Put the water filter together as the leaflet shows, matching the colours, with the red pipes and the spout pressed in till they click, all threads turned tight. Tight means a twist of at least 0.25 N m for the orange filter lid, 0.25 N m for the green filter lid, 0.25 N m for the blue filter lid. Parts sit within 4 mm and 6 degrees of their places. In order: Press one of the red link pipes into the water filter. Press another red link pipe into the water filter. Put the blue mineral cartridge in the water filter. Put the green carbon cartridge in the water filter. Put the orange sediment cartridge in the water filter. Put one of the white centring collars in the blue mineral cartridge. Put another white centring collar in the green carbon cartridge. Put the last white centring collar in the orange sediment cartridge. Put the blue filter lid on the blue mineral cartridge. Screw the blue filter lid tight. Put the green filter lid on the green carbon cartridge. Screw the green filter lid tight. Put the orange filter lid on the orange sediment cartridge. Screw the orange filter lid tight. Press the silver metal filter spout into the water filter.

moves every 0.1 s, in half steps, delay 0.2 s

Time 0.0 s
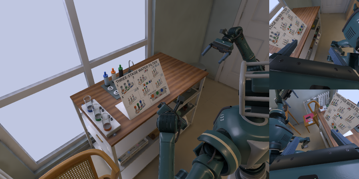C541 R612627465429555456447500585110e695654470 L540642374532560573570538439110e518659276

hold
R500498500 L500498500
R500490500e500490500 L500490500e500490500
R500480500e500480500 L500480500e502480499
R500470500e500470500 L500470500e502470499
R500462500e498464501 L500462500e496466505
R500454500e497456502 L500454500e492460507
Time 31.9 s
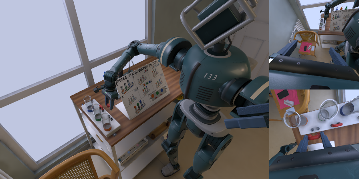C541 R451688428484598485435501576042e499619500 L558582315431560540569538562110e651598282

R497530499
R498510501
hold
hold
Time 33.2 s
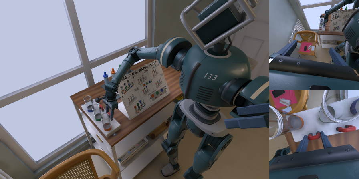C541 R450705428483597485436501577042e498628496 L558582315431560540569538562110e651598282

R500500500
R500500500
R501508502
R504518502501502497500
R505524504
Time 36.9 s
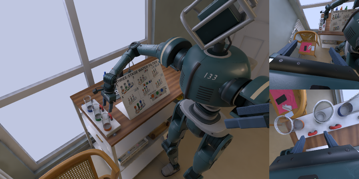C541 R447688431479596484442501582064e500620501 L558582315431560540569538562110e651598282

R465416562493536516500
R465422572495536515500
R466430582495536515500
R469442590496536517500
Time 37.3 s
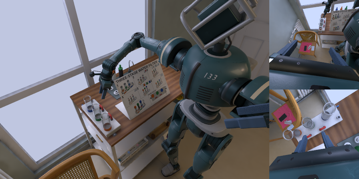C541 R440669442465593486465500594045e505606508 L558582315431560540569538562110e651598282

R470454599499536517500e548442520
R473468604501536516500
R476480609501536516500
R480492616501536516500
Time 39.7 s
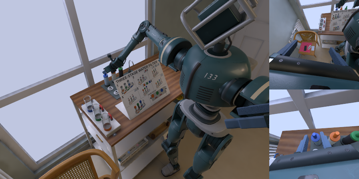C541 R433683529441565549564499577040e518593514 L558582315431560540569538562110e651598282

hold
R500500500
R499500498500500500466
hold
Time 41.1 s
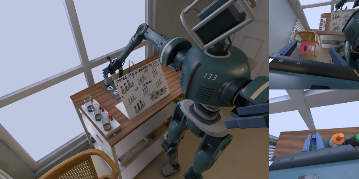C541 R431686530441564549564499577015e515596513 L558582315431560540569538562110e651598282

R501450502
R500440496
R492426476500496500500
R485420450498492501500
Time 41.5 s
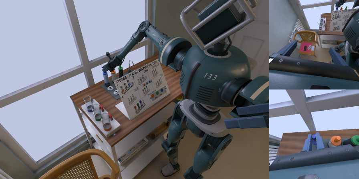C541 R431678530441564549564500577015e518592514 L558582315431560540569538562110e651598282

R481422427500490500500
R478430415500488500500
R476442404500486500500
R474452401501486502500
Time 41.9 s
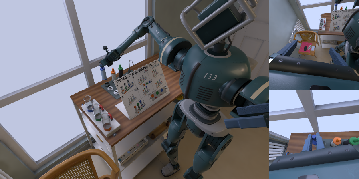C541 R429662521439564546560500580015e523586515 L558582315431560540569538562110e651598282

R474460394499486503500
R472466395498486501500
R472470390500486500500
R472476390500486500500
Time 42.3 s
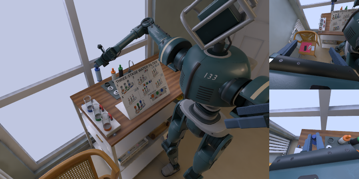C541 R423651501434564540552500585015e520589514 L558582315431560540569538562110e651598282

R472480388500486500500
R472484390501486502500
R472490390499486503500
R473496392498488501500
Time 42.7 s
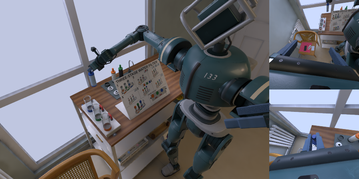C541 R417646477431564533543500590015e510600510 L558582315431560540569538562110e651598282

R476504404500490500500e445548449
R482512426501492502500
R491516459
R499518487
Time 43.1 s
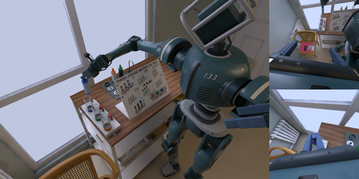C541 R412645455428564527535500594015e497613500 L558582315431560540569538562110e651598282

R500516500
R501516502
R501518502
R500516500
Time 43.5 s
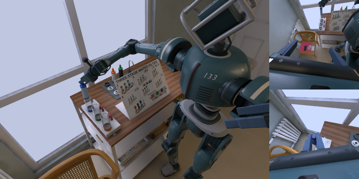C541 R411649450427563526534500594015e494615497 L558582315431560540569538562110e651598282

R500510500
hold
hold
hold
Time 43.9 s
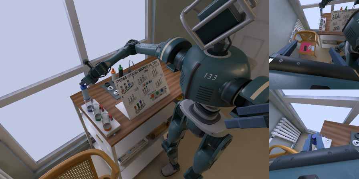C541 R411652450427563526534500594015e494616497 L558582315431560540569538562110e651598282

R500524500
R500552500
R500574500
R500582500
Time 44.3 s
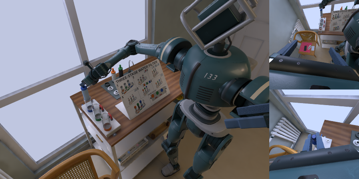C541 R411655450427563526534500594015e495616497 L558582315431560540569538562110e651598282

R502580499
R502570499
R500554500
R501536502
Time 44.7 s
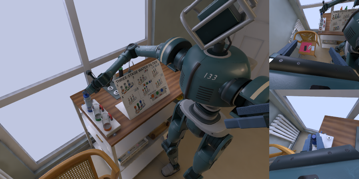C541 R411672450427563526534500594015e495622496 L558582315431560540569538562110e651598282

R502520499
R500508500
R500502500
hold
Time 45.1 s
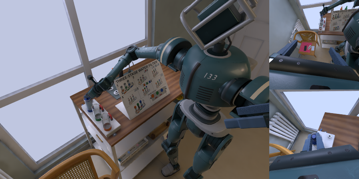C541 R411679450427563526534500594015e495625494 L558582315431560540569538562110e651598282

hold
hold
R500500500500500500510
R500500500500500500508
hold
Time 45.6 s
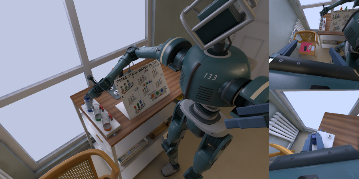C541 R411679450427563526534500594015e495625494 L558582315431560540569538562110e651598282

hold
R500496500
R500486500
R508476497
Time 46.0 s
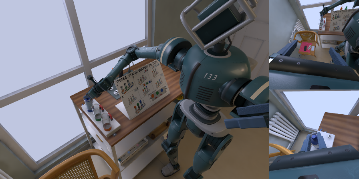C541 R411679450427563526534500594023e495625494 L558582315431560540569538562110e651598282

R522470493
R529456505500506500500
R530436533499514498500
R533430564500524500500
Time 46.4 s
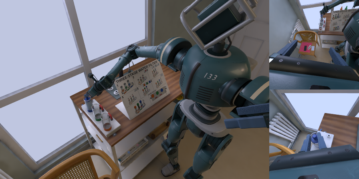C541 R414674449427563526534500594023e495623496 L558582315431560540569538562110e651598282

R539444589500532500500
R546464603500538500518
R548480611500540500500
R551494612502538499500
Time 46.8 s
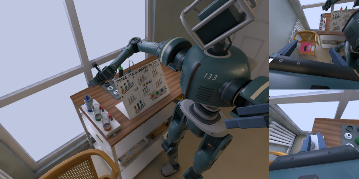C541 R421661464433564539551500586023e500614502 L558582315431560540569538562110e651598282

R552502614501538497500
R552510609499538498500
R552514609500540500500
R552520609500538500500
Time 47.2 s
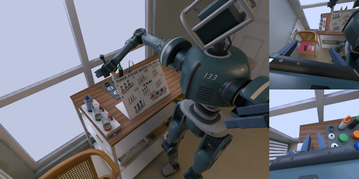C541 R432660487447564556573500569028e508603509 L558582315431560540569538562110e651598282

R552524609502538499500
R553526608502538499500
R552528606500538500500
R553530604500538500500
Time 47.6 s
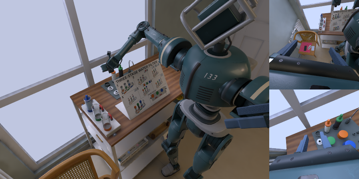C541 R443665511465564569589500546041e514593512 L558582315431560540569538562110e651598282

R551534600500538500500e510500505
R551536600500538500500e504502502
R549538597499538498500e497504499
R545532587499530498500e497504499
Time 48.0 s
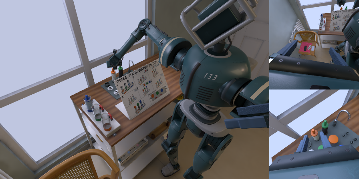C541 R454671533485564576598500520041e517589513 L558582315431560540569538562110e651598282

R533526564500518500500
R520516539500508500500
R509508518
hold
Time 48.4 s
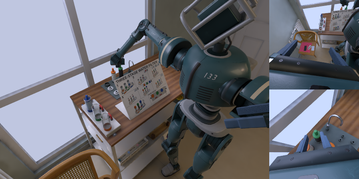C541 R462678549499564577600499501041e517590513 L558582315431560540569538562110e651598282

hold
hold
R500518514
R499534529
R498540532
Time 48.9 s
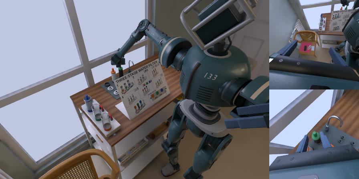C541 R463678550500564577600499501041e517590513 L558582315431560540569538562110e651598282

R498534527501500502500
R501520516
hold
R500500500
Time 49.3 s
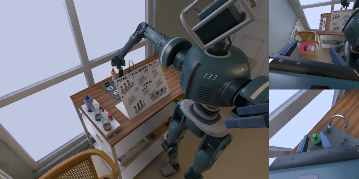C541 R463685556500564577600499501041e514595513 L558582315431560540569538562110e651598282

R500500500500500500466
hold
hold
hold
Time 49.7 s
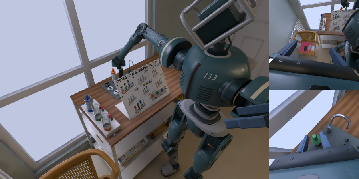C541 R463686557499563577600500501034e514595512 L558582315431560540569538562110e651598282

hold
hold
hold
hold
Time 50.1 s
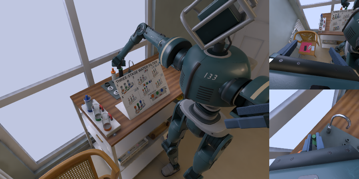C541 R463686557499563577600500501015e514595512 L558582315431560540569538562110e651598282

R500492500
R500482500
R500468500
R500460500
R500450500
R501442494
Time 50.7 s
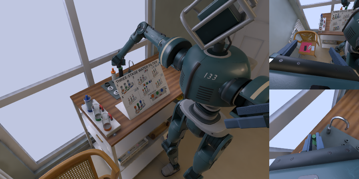C541 R463683557500563577600500501015e515593513 L558582315431560540569538562110e651598282

R504436469500492500500
R509434438500482500500
R505438414500474500500
R497446405500468500500
